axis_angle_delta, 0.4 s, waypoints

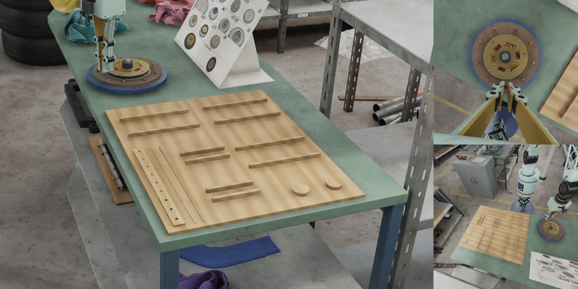R 339 616 78, 0 0 -100, 86 -51 0, 9. Base. Camera 1235 -1117 919, -26 83 -50, 95 32 4

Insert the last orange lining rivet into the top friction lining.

position: -0.2 -0.1 -1.6; gripper: 0.0
base: 0.0 0.0 0.0
